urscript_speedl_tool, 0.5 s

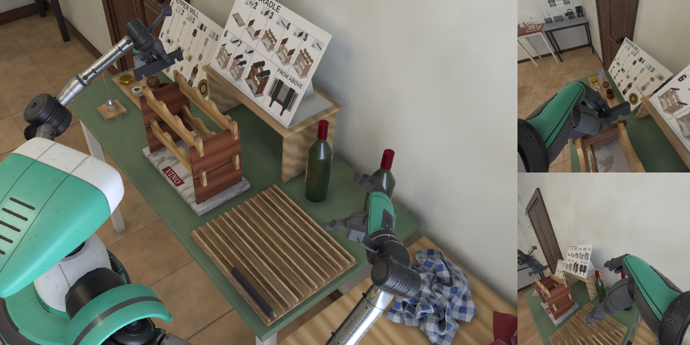R 165 773 683, -52 53 67, 54 -40 74, 96, tips 15 -12 123, 21 106 124, 4 106 125, -13 107 122, -28 104 102. L -294 891 1384, 41 87 27, 59 -3 -80, 8, tips 15 -33 125, 21 -56 125, 4 -55 125, -12 -52 122, -28 -52 109. Base. Camera 2087, 0 71 70, 100 0 0

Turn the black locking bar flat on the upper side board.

speedl(in_tool([0.000, 0.000, 0.000, 0.00, 0.00, 0.00]), a=5) # right
rq_move(0) # right
set_thumb([0.000, 0.000, 0.000]) # right
set_index([0.000, 0.000, 0.000]) # right
set_middle([0.000, 0.000, 0.000]) # right
set_ring([0.000, 0.000, 0.000]) # right
set_little([0.000, 0.000, 0.000]) # right
speedl(in_tool([-0.016, 0.004, 0.033, 0.39, -0.04, 0.29]), a=5) # left
rq_move(255) # left
set_thumb([0.000, 0.000, 0.000]) # left
set_index([0.000, 0.000, 0.000]) # left
set_middle([0.000, 0.000, 0.000]) # left
set_ring([0.000, 0.000, 0.000]) # left
set_little([0.000, 0.000, 0.000]) # left
set_base([0.000, 0.000, 0.000])
